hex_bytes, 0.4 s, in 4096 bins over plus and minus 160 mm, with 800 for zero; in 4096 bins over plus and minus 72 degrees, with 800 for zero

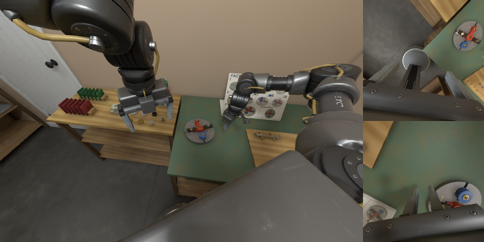R 274 572 453, 0 100 0, -74 0 -67, 24. L -93 284 246, 0 100 0, 92 0 40, 110. Base. Camera 674, 0 76 65, 100 0 0

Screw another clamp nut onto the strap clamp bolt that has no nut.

C2A6A88067FB7F962FC8D800800800800800800000800800800
